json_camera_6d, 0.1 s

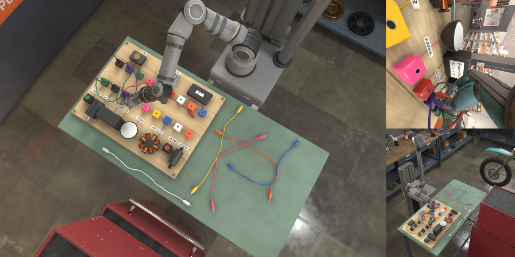R -284 -137 1166, -49 -37 79, -73 67 -14, 2, tips 13 28 104, 13 48 106, 6 38 52. Base. Camera 1159, 0 -24 -97
{"arm": {"position": [-0.284, -0.137, 1.166], "rotation": [0.476, 0.642, 0.601, -0.729, 0.671, -0.139], "gripper": 0.002, "thumb": [0.013, 0.028, 0.104], "index": [0.013, 0.048, 0.106], "middle": [0.006, 0.038, 0.052]}, "base": [0.000, 0.000, 0.000]}

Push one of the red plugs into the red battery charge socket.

{"arm": {"position": [-0.273, -0.137, 1.157], "rotation": [0.475, 0.643, 0.601, -0.729, 0.670, -0.140], "gripper": 0.000, "thumb": [0.014, 0.037, 0.101], "index": [0.014, 0.038, 0.102], "middle": [0.006, 0.038, 0.052]}, "base": [0.000, 0.000, 0.000]}
